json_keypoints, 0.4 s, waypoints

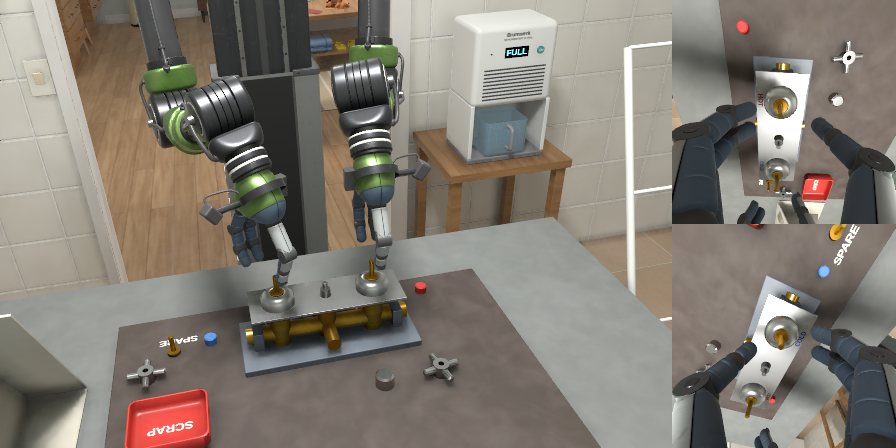R 577 -88 172, 0 0 -100, -88 -48 0, 57, tips 0 -38 145, 12 36 146, -12 37 147. L 580 77 179, 0 0 -100, 100 -3 0, 58, tips 0 38 145, 12 -36 147, -12 -37 146. Base. Camera 1346 -131 693, -84 17 -51, 22 98 -4
{"right": {"points": [577.6, -87.5, 292.1, 610.9, -69.3, 171.9, 543.5, -106.4, 172.3], "thumb": [0.0, -37.6, 145.0], "index": [11.5, 36.4, 146.4], "middle": [-11.5, 36.5, 146.5]}, "left": {"points": [580.4, 76.5, 298.7, 619.2, 75.8, 178.8, 541.7, 78.3, 178.7], "thumb": [0.0, 37.9, 145.3], "index": [11.5, -36.5, 146.6], "middle": [-11.5, -37.1, 146.3]}, "base": [0.0, 0.0, 0.000]}

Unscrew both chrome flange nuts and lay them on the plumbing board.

{"right": {"points": [575.4, -76.0, 234.5, 610.7, -58.9, 114.7, 541.1, -92.4, 114.3], "thumb": [0.0, -37.8, 145.1], "index": [11.5, 36.6, 146.4], "middle": [-11.5, 36.7, 146.6]}, "left": {"points": [574.8, 73.0, 234.6, 613.7, 67.6, 114.7, 536.5, 77.5, 114.5], "thumb": [0.0, 38.1, 145.4], "index": [11.5, -36.8, 146.6], "middle": [-11.5, -37.4, 146.3]}}
